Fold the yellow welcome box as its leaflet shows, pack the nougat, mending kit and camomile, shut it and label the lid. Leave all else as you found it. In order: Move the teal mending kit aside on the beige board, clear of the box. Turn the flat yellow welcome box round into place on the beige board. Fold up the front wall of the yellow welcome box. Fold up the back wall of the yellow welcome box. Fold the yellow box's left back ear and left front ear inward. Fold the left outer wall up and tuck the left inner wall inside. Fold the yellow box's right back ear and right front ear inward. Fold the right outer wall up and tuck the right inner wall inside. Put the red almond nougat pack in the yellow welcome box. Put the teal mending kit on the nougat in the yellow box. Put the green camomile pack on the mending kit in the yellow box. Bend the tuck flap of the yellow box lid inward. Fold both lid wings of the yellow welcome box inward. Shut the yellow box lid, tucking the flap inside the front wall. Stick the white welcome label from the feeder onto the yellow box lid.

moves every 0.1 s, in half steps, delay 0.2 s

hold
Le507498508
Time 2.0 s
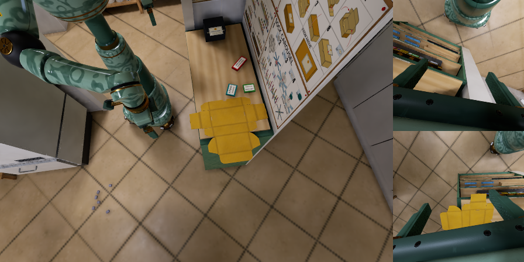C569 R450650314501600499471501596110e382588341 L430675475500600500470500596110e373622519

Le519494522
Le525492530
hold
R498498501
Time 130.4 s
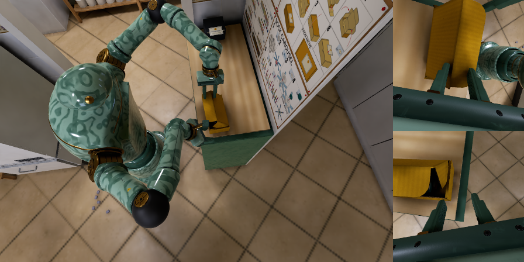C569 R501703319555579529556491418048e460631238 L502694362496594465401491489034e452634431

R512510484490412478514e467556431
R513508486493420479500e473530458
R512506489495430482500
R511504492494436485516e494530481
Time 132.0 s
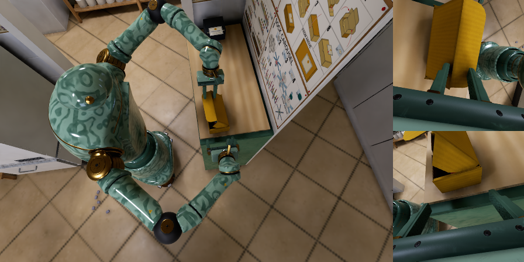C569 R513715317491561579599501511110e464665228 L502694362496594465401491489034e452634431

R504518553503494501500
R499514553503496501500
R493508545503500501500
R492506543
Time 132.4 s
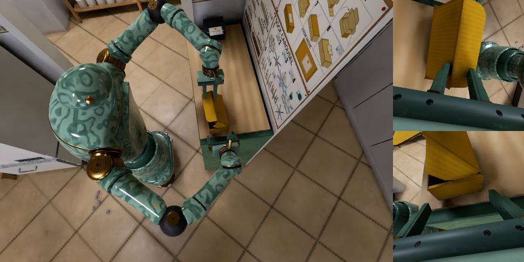C569 R514718325488560579599501515110e468667233 L502694362496594465401491489034e453634431

R492506536502500499500
R497502520502500499500
hold
R499498498
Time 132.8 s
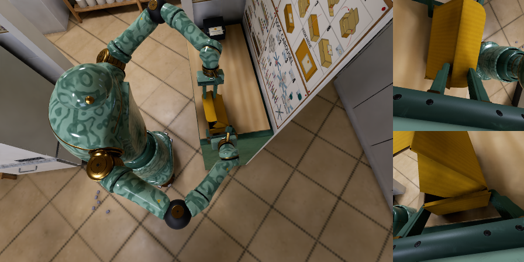C569 R513720333487559580599501515110e471669238 L502694362496594465401491489034e453634431

R497500499500500500485
hold
hold
hold
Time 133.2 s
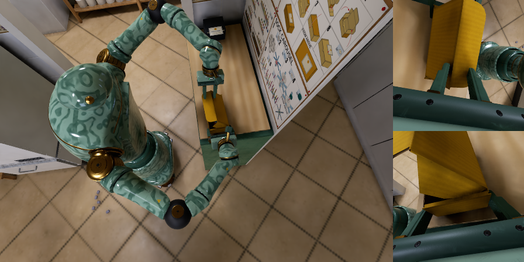C569 R513720333488559580599501515098e471670238 L502694362496594465401491489034e453634431

R498498501500500500496
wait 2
L498510496503496485494
L497522495503492469500
L494526497505494459500
L495526498506498456497
L497524499507500453500
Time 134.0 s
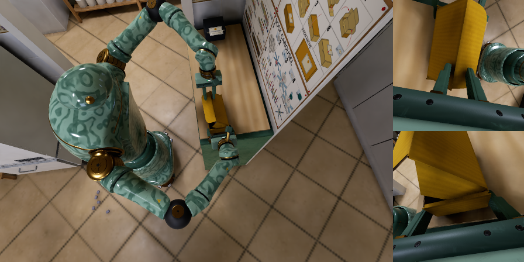C569 R513720333488559580599501515098e471669238 L502697362511594468401506485029e449632435

L500522500507500453495
L497518499506500456497
L496518500506500460500
L496516500506500469500
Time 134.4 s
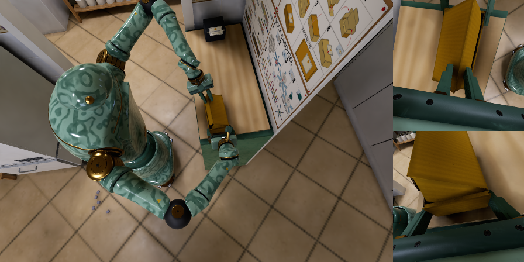C569 R513720333488559580599501514098e471669238 L502701362539588472408536486021e446629436

L496514500504500478500e506500490
L495514498501500486500e507504496
L495514498500500496515e507506496
L490512499498500522500
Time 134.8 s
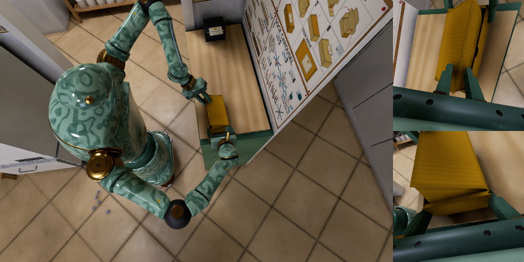C569 R513720333488559580599501514098e471669238 L500705361558578475418557488023e446627434

R499500498500500500512 L484510500495500541500
L483510498494500540500
L486512496494500526500
R500498500 L489516497496500514500
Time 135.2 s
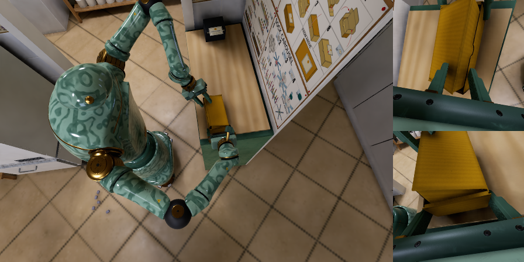C569 R512720333488559580599501515107e471669238 L498707361548584473412546487038e446626434

L493520499
L496520500501500502500
L496520500
L497512499
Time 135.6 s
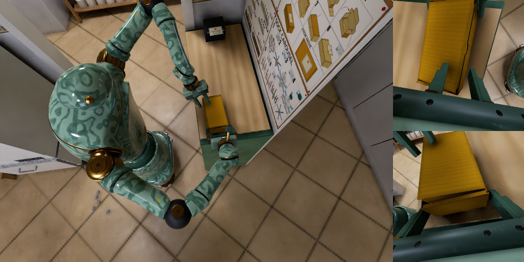C569 R513720333488559580599501515110e471669238 L496711361537588471407535486038e447629434

hold
hold
R499486448495500498500e482480471 L492462515496496500500
R497472397490502499483e461466441 L489430538489488501497
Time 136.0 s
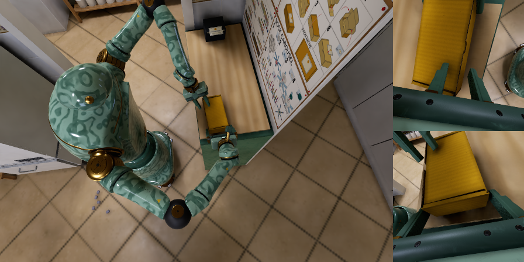C569 R513720333488559580599501515110e471669238 L496713361537588471407534486038e448630434

R480460374479514500500e439448421 L491432567471466502497
R462460380470524503473e424438418 L498462590454446507500e422556620
R452458383465528503500 L504480607443436508500
R448458383463530504484 L505488614440432507500
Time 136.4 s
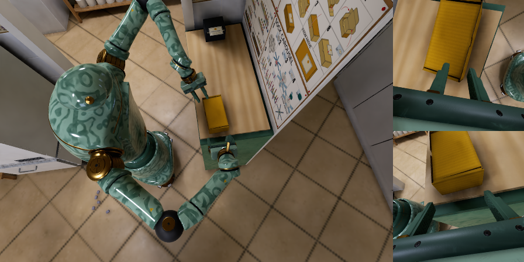C569 R510714313493567574600502508080e459659223 L495702370541584465411530466035e435633451

R445458382463530504500 L504488609442432506500e390600591
R447458381463530504484 L505488611445434507496
R448460383462530505500 L507490614443434508500
R446460384463530507485 L506488613442434506500
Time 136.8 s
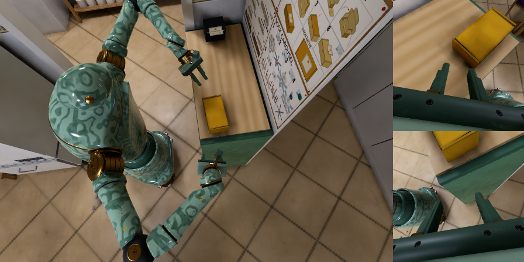C569 R501706291505581558599502488062e444654212 L495700391555571456434504425035e418648468

R445458382462530505500 L506488613442432506500
R450460391464528506500 L505488611445432507500
R469476430477518503500 L507488610445434507500
R488492474490508503500 L508490612443434508500
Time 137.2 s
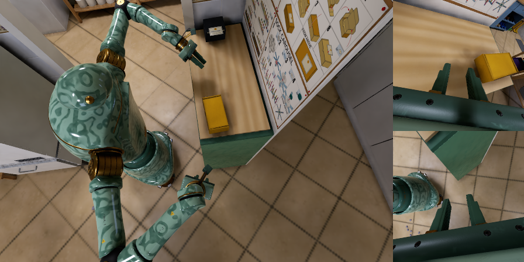C569 R490698266514593533594499465031e427658204 L497698415573556460478465409031e396664476

L508490612442434506500
R499500498 L506490613442432506500
L505488614443432508500
L506488613443432508500e488514495
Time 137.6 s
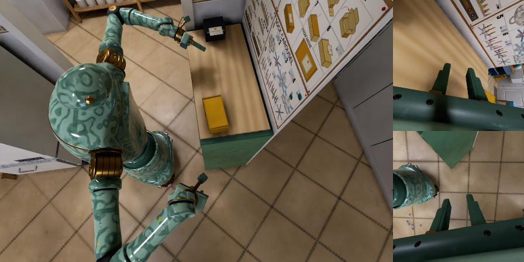C569 R486695258514596523591496458031e423661202 L498696442586546480525427437031e381671476

L506488613443432508500
L507488605447436506500
L503492564468460504500
L501496522
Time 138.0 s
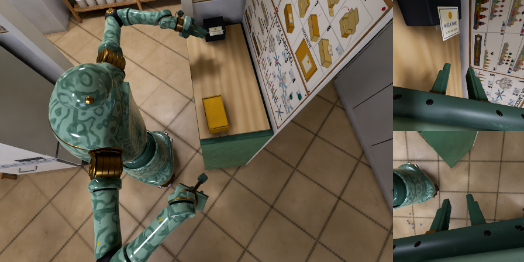C569 R486695257514596523591497458031e423661202 L499694463588548501547413484031e380673475

L501498502
hold
L500498500500500500500
hold
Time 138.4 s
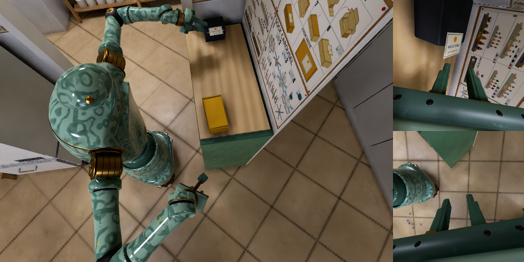C569 R486695257514596523591497458031e423661202 L499693471586550510549413505031e381672475

L504518503500498500500
L514554508
L521564509500498500500
L524546507
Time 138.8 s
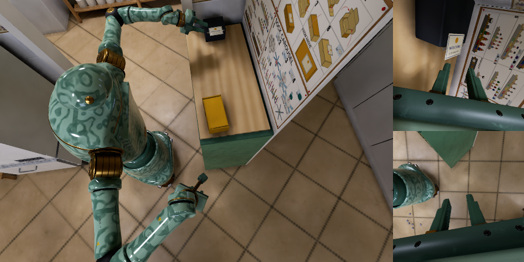C569 R486695257514596523591497458031e423661202 L501698472586550511549413506031e382672476

L524524503
L524518503
L519514501
L509506500
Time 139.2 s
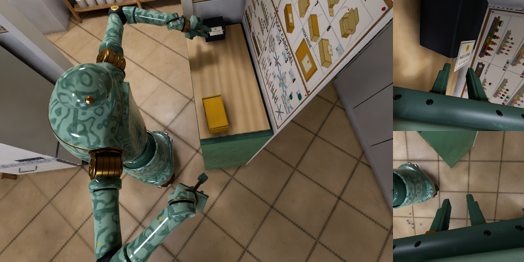C569 R486695257514596523591497458031e423661202 L506705473586550511549413506031e386670476

hold
hold
L500498500500500500469
hold
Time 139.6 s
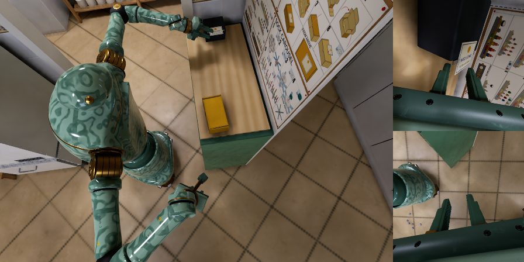C569 R486695257514596523591497458031e423661202 L508706473586550511549413506031e389668476

hold
hold
hold
hold
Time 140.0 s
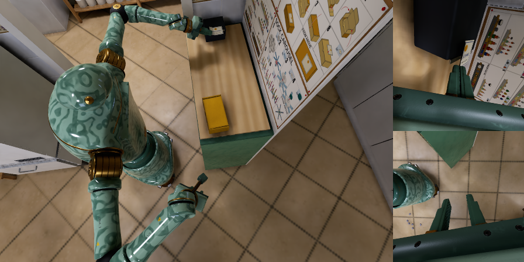C569 R486695257514596523591497458031e423661202 L508705473587549511548413505000e389668476

R515498544501516497495 L496498502
R531500590503532496491e558454523 L496486500
R535500611504538495500e577448538 L496468500
R534500609506538494496 L498456501
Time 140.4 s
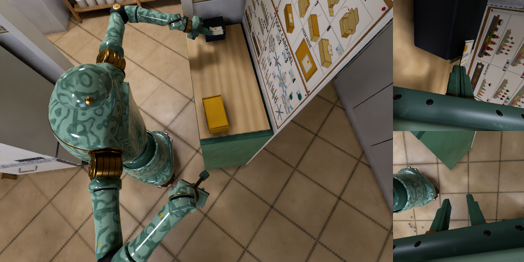C569 R488695263517596522587496451022e425659203 L508704473586549511549413506000e389668476

R536500608506538494500 L499452498
R538502609506538494495 L500456491500502500500
R537500610505538493500 L499476448500518500500
R535500611505538493497e581462586 L498492399500536500500
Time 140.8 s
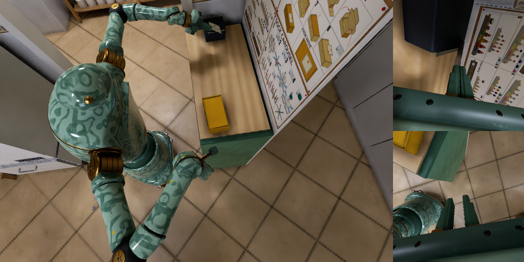C569 R496695286525595519570496429013e442648213 L507696473586550511549413506000e388668476

R537500610508538493500e575464596 L495502373500546500500
R537500610508538493500 L495504369500548500500
R536500608505538493500 L494506371500548500500
R537500610505538493491 L495506369500548500500
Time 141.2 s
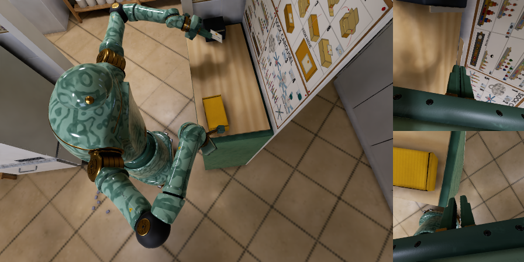C569 R504696309533593515548497412009e460639231 L507694453586550489549413493000e389667476

R537500610506538494500 L495506369500548500500
R533500603506536494500 L494506367498550501500
R519500565504522495500 L493506370498548501500
R507498526503508496500 L492506368500548500500
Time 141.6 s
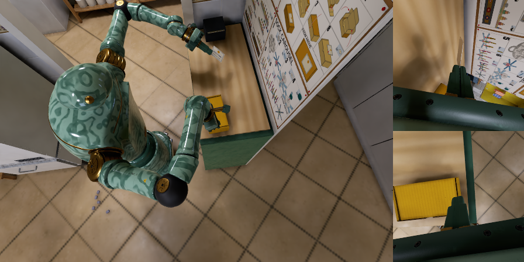C569 R512696335539592507519499402000e473636261 L506695422575550458544414475000e399663475

L493504365500548500500
L494506367500548500500e584488475
L496506370499548498500e589496468
L495504369499548498500e595504457
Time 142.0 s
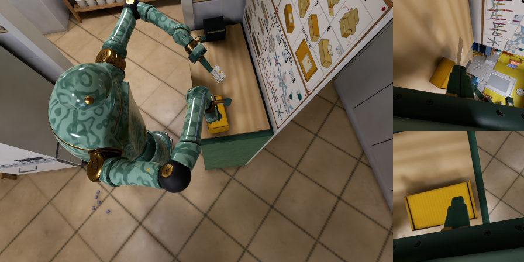C569 R513696338541591506515500401000e474636265 L505697394556551435533414461000e416660471

L494504367498548501500e598512449
L492506368498548501500
L495506369500548500500
L496504379500544500500
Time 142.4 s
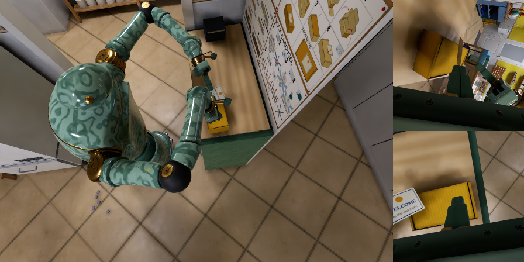C569 R513696338541591506515500401000e474636265 L505698367530550419518414453000e436662461

L495502423500528500500
L496500472
hold
hold
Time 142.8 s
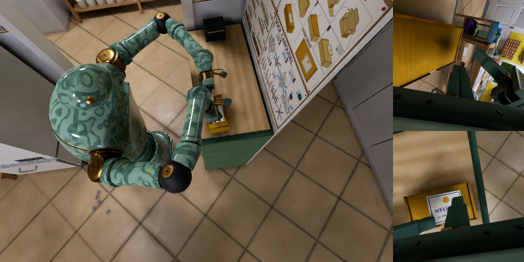C569 R514696338541591506515500401000e474636265 L504699350512551415507414450000e448664450

hold
L499500498
R499498498
hold
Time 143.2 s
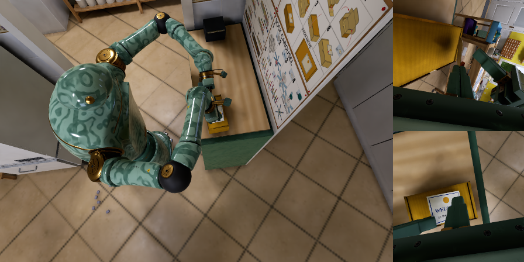C569 R513696338541591506515500401000e474636265 L504699350513551415507414450000e448664450

R499500498
hold
hold
hold
R499508503 L497510506499498498500
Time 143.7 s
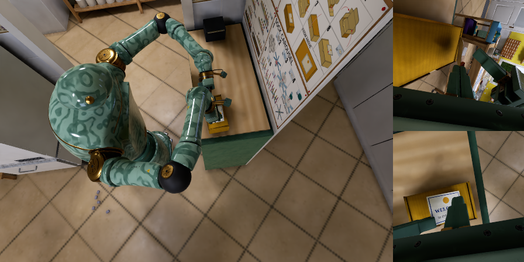C569 R513696338541591506515500401000e474636265 L504699350513551415508414450000e448664450

R498518505 L496522509
R498522508 L496526509500498500500
R498522508 L498524505
R498522508 L498520505493500499500
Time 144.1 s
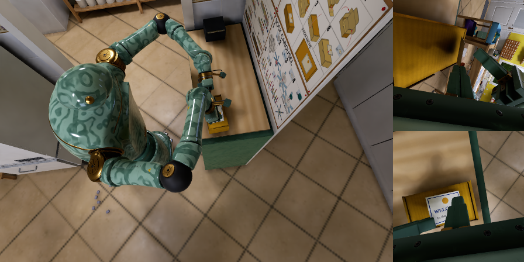C569 R513698339541591506515500401000e475638265 L504702352514550415508413450000e447666451

R498522508500498500500 L498518505488500499500
R498522508 L498516508486500499500
R497524506 L498514505487500498500
R497526504 L499508503492500498500
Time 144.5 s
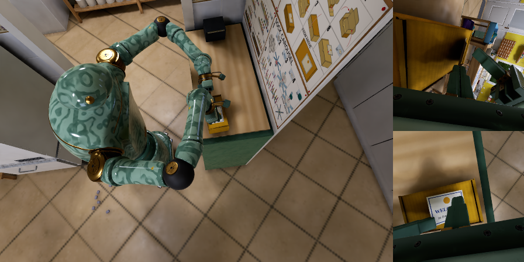C569 R513703340541591507516500401000e476640267 L503706353514546412508411455000e446671452

R498528501 L498502501
R498524501
R497516499
R497508499
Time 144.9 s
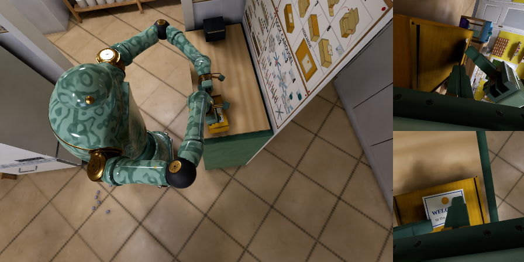C569 R513709341541591507516500401000e477643268 L503708354515541410506409459000e444676454

R497508499500500500500
hold
hold
L500498500500500500513
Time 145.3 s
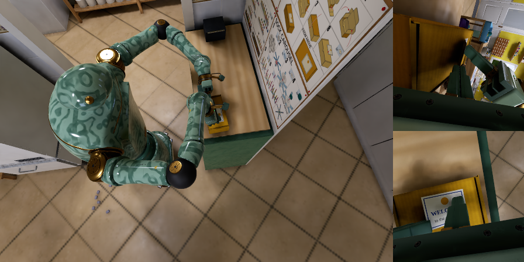C569 R513710341542591507516500401000e478644268 L503708353515541410506409459000e444676454

L500496500
hold
L498496501
L498496508
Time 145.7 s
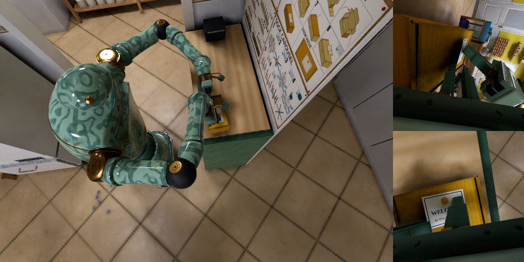C569 R513710341542591507516500401000e478644268 L503708353515541410506409459013e444676454

L498494517
L496494522
L493490529
L488478557502502499500
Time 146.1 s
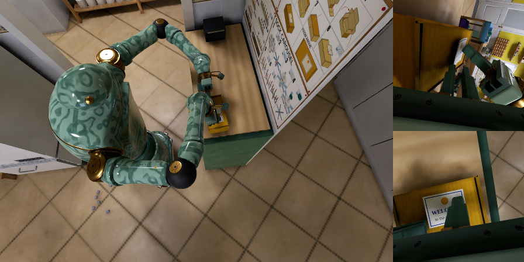C569 R513710341542591507516500401000e478644268 L503707356515541410506409459013e443676455

R497506499 L479466584506506494523
R498498501 L470468587519520476500
R498488505 L461478576536536458540
R496486518 L457484567545546448522e471450518
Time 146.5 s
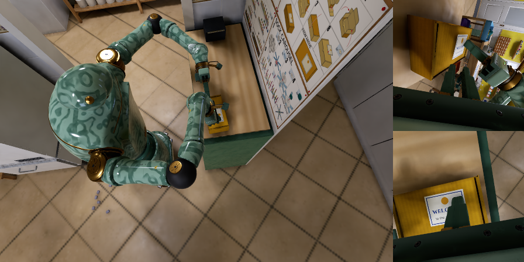C569 R513710341541591507516500401000e478644268 L498701371513545412497411454036e433672463

R494490526 L454486566547548447527
R494506522 L454488566547548447500
R496516509 L452490567548548447500
R500514500 L453488564548546447500
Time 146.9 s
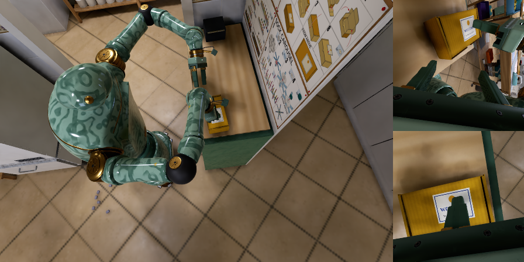C569 R512709345541591507516500401000e478643272 L489698386508568427449440438080e426663467

R499504498 L453488564548546447500
R498494501 L453488564548546449500
R498486505 L456488565548546449500
R498484517 L454488566548548447500
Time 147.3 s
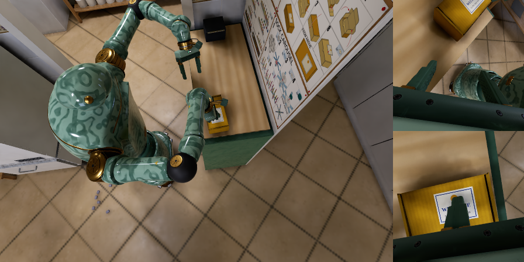C569 R512710346541591507516500401000e478644272 L481696398516583447418481446080e417659471

R494492526 L455488561544544451500
R494506522 L471492539529528469500
R498518508 L490498515512510489500
R502516499
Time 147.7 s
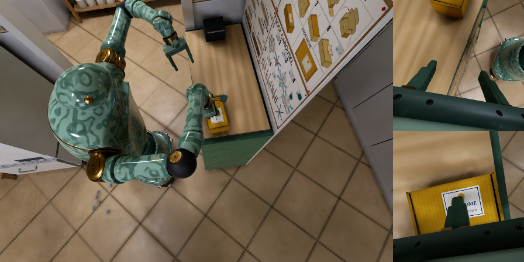C569 R511708350541591507516500401000e478643275 L471694410534588467407526475080e401660475

hold
R500494500
R498486505
R496484518
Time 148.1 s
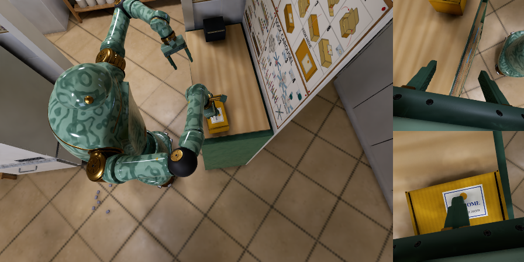C569 R511710350541591507516500401000e478644277 L471694411535588468407529477080e399661475

R494492526
R497508520
R498518508
R498514501
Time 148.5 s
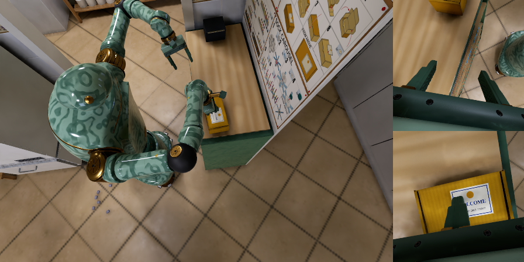C569 R511709354541591507516500401000e478644281 L471694411535588468407529477080e399661475

R499504498 L499498498
hold
hold
R495468487498496501510
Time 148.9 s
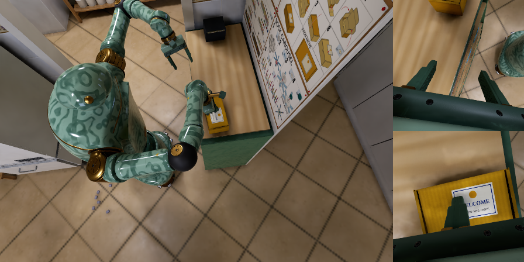C569 R511710354541591507516500401000e478645281 L471694411535588468407529477080e399661475

R488438470497488499515
R479440441495468496500
R469466417493450492513
R465482401491440491500e468482374
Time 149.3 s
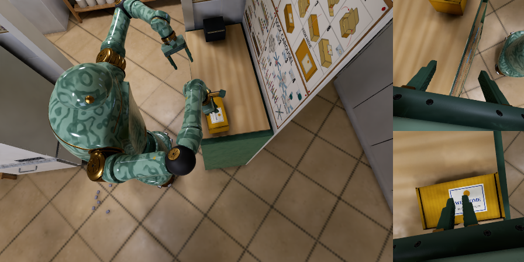C569 R509702350542591509523499403015e477641277 L471694411535588468407529477080e399661475

R461488394489438492513
R460490392489438492500
R460492392489438492513
R461492394490438494500
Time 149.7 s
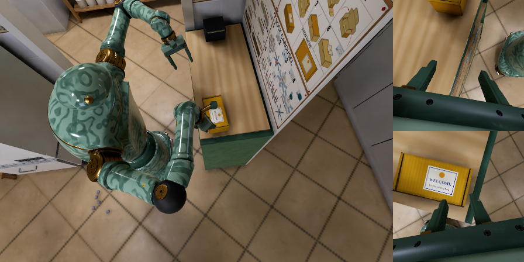C569 R502698329542589520561489421041e471637252 L471694411535588468407529477080e399661475

R460490392492438493513
R458490393492438493500
R458492393489440492513
R461492394489438492500
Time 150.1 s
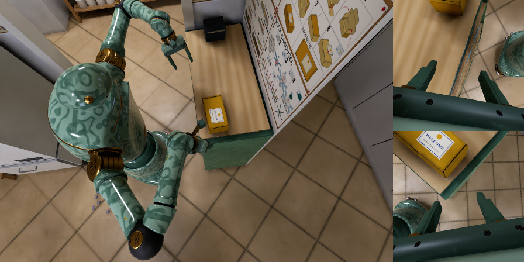C569 R494696307536588532588480456067e454642224 L471694411535588468407529477080e399661475

R463492402492442493500
R476494438495464496500
R490498478497486499500
hold
